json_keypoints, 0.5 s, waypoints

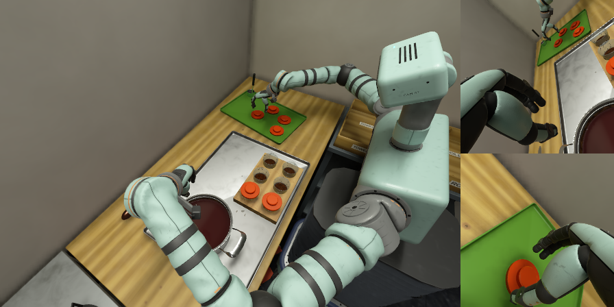R 612 -261 83, -1 0 -100, 100 -6 -1, 56, tips 12 5 105, 18 73 106, 3 73 105. L 521 357 264, 10 -14 -98, -37 91 -17, 27, tips 12 -19 105, 17 -58 105, 4 -59 105. Base. Camera 246 563 772, 36 -54 -76, -84 -54 -2
{"right": {"points": [613.5, -261.0, 202.7, 574.2, -258.8, 83.1, 650.0, -263.3, 82.3], "thumb": [12.3, 4.8, 104.7], "index": [17.6, 73.5, 105.7], "middle": [3.0, 73.3, 105.4]}, "left": {"points": [508.1, 374.8, 382.5, 511.8, 378.7, 260.3, 529.2, 336.2, 268.4], "thumb": [12.4, -19.5, 104.8], "index": [17.5, -58.5, 105.4], "middle": [3.6, -58.8, 105.1]}, "base": [0.0, 0.0, 0.000]}

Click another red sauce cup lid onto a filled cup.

{"right": {"points": [634.6, -295.0, 182.5, 596.3, -290.5, 62.6, 672.2, -300.5, 62.4], "thumb": [12.3, 4.0, 104.7], "index": [17.5, 73.6, 105.7], "middle": [3.1, 73.5, 105.5]}, "left": {"points": [508.3, 374.8, 382.4, 512.0, 378.5, 260.3, 529.3, 336.4, 268.3], "thumb": [12.4, -19.6, 104.8], "index": [16.8, -58.4, 105.2], "middle": [3.6, -58.9, 105.1]}, "base": [0.0, -0.1, 0.000]}
